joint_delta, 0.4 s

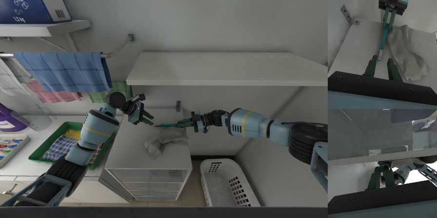R joints 90 36 -106 69 -2 49 60, 552 -91 908, 4 96 -29, -99 1 -11, 13. L joints 58 16 -26 90 64 -90 127, 542 70 951, 10 -66 -75, -99 -3 -10, 29. Torso joints 472. Base. Head 0 43. Camera 152 0 1397, 73 0 -68, 0 -100 0

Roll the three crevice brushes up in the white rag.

R489517522532482458435487 L471473471514443579457500 B500500500 E499500
